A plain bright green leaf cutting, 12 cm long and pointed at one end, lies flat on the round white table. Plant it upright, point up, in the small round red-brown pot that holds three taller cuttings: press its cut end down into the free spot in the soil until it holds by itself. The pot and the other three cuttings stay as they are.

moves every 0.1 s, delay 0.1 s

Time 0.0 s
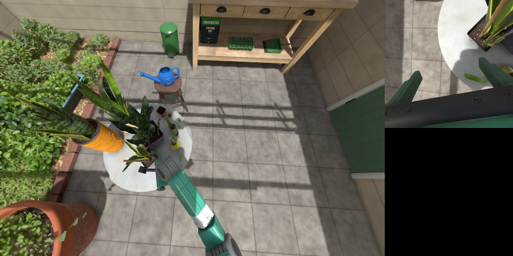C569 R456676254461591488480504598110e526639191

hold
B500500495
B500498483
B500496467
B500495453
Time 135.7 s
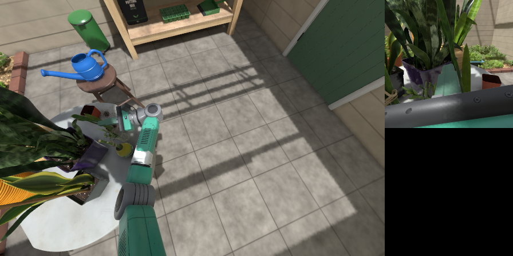C569 R401627307403493476478479595000e455617235

R517495504
R515496503
R511497503
R506498502
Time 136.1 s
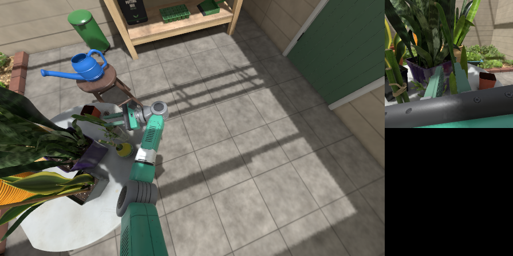C569 R408625308403493476478479595022e456617237

R502499501
hold
hold
R500499500
R500496500e501497500
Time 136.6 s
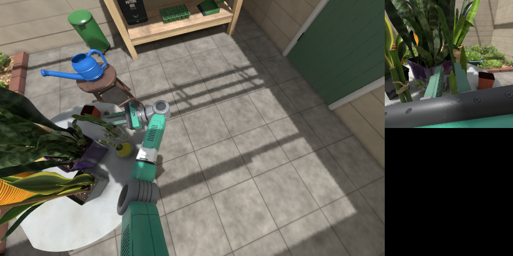C569 R409625309403493476478479595022e457617238

R500492500e502493500
R500488500e501488500
R500484500e500484500
R500480500e500481500
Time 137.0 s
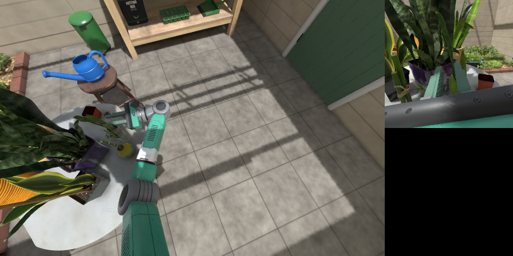C569 R410625309403493476478479595022e457617238

R500476500e499479500
R500475500e498478500
R500476500e499479500
R500478500e500479500
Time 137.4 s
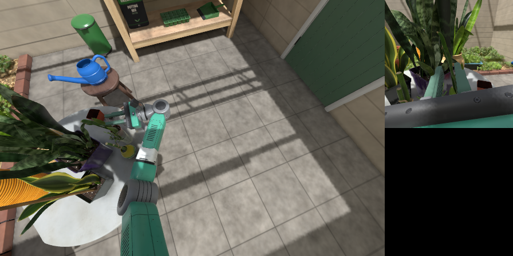C569 R410623309403493476478479595022e457617238

R500479500e500479500
R500480500e500479500
R500479500e500479500
R500479500e500479500
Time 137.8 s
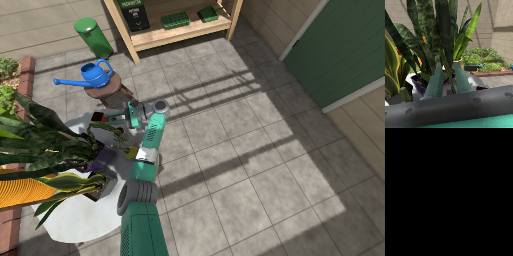C569 R409623309403493476478479595022e456617238

R500480500e500479500
R500479500e500479500
R500480500e500479500
R500480500e500479500
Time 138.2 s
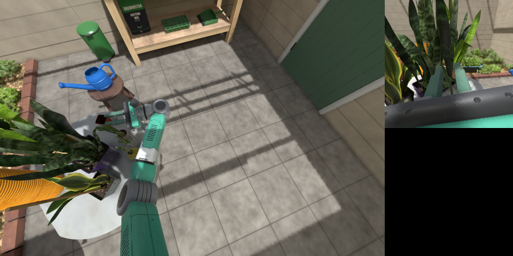C569 R409623309403493476478479595022e456617238

R500479500e500479500
R500479500e500479500
R500480500e500479500
R500479500e500479500
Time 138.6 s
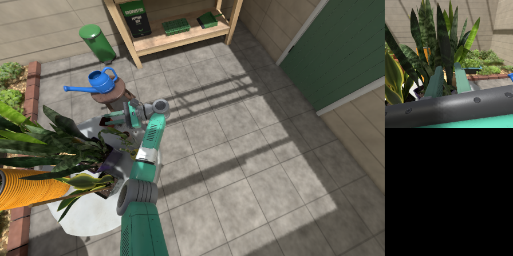C569 R410623309403493476478479595022e456617238

R500479500e500479500
R500478500e500479500
R500479500e501479500
R500480500e501479500
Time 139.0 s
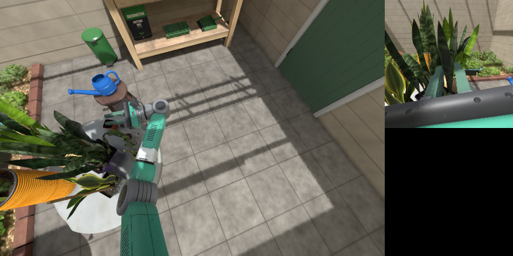C569 R410623309403493476478479595022e456617238

R500480500e500479500
R500479500e500479500
R500478500e500479500
R500479500e500479500
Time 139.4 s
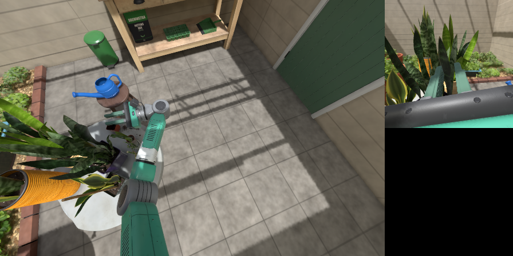C569 R409623309403493476478479595022e457617238

R500479500e500479500
R500480500e500479500
R500479500e500479500
R500479500e500479500
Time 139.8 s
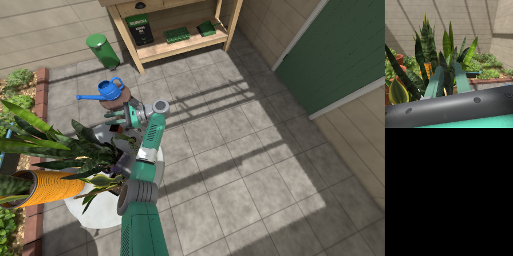C569 R410623309403493476478479595022e457617238

R500482500e501480500
R500486500e502481500
R500491500e502487500
R500496499e501494500
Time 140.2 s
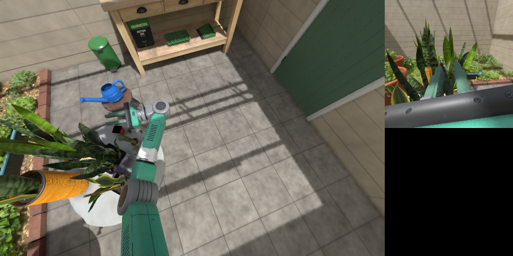C569 R410624309403493476478479595022e457617238

hold
R500499500
hold
hold
R500500498500500499500
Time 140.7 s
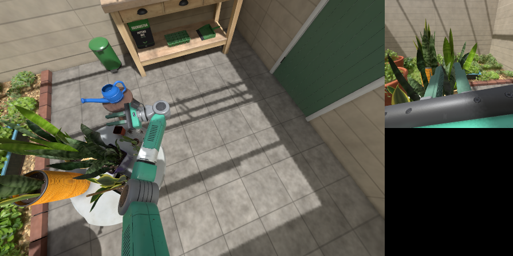C569 R410625309403493476478479595022e457617238

R503500490499501496500e500511486
R507500479497502492504e504523472
R512500467496503489500e513532460
R514499460496504486503e521535455
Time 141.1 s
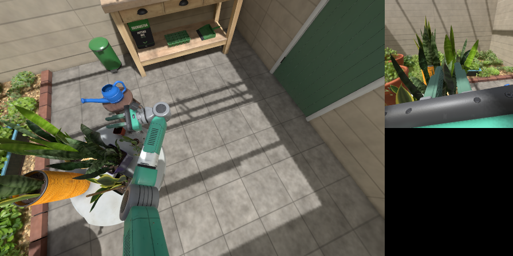C569 R410625306403497477478481596023e458622232

R515499456496504485500e525531455
R514499456496504486503e526526459
R515499457496504486500e529522463
R515500456495503485500e535519466
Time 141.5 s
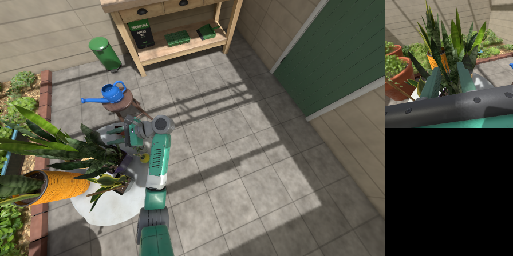C569 R417625287403518483482492598032e467635213

R512502455496504486500e546518468
R507504455498504488503e561516470
R503505455500503489500e575510477
R501505455500503490500e580501484
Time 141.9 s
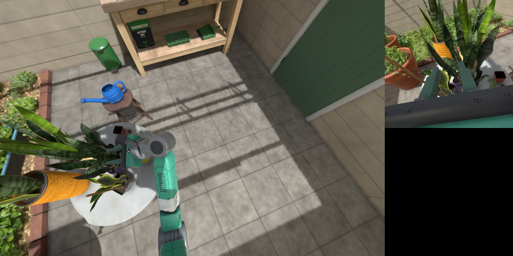C569 R421625271407536488487499599035e487643199

R500506454500503491500e574495488
R500507455500504492503e560492490
R499506461501503493500e543492492
R499504469501502494500
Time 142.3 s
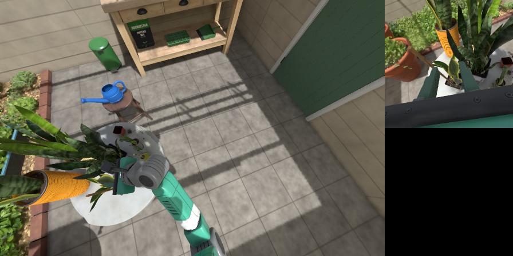C569 R421628250414551493493501600038e516642194

R499503478500502495500
R500502484500501497500
hold
R500500497500500499500
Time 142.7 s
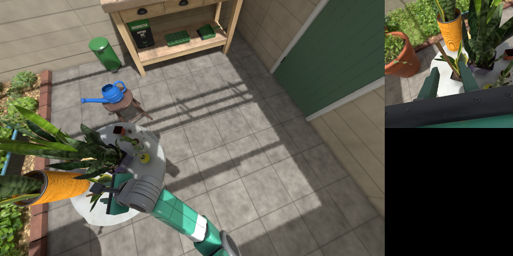C569 R421630240418557496496500600038e525639192

hold
R500500500500500500500
hold
hold
